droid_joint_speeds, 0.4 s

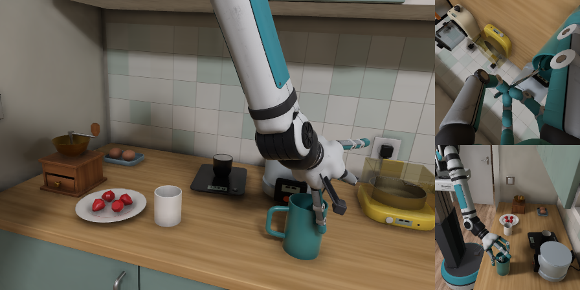R joints 55 59 94 143 39 114, 569 -549 1086, 77 -43 -47, 52 85 9, 5, tips 0 -9 132, 115 -38 127, 6 8 133, -7 9 133, -87 -28 148. Torso joints 933. Camera -78 -456 1324, 92 24 -30, 27 -96 6

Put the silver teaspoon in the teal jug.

[0.00, 0.22, -0.13, 0.08, 0.08, -0.09, 1.00, 0.000, 0.000, 0.000, 0.000, 0.000, 0.000, 0.000, 0.000, 0.000, 0.000, 0.000, 0.000, 0.000, 0.000, 0.000, 0.000]
